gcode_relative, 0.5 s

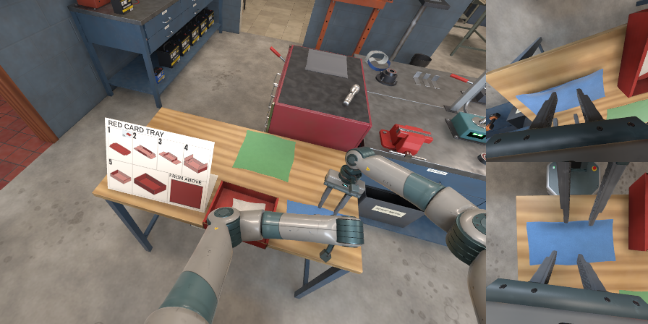R 701 -84 862, -22 2 -98, 14 99 -1, 52. L 602 -54 859, 41 2 -91, 12 99 8, 50. Base. Camera 181 186 1650, 62 12 -78, 29 -95 8

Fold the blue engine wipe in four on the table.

T1 G91 G1 X9.6 Y12.9 Z-4.3 A0.7 B3.4 C7.3 S52.2
T2 G91 G1 X4.0 Y-10.0 Z-3.9 A-3.3 B0.3 C6.4 S50.2
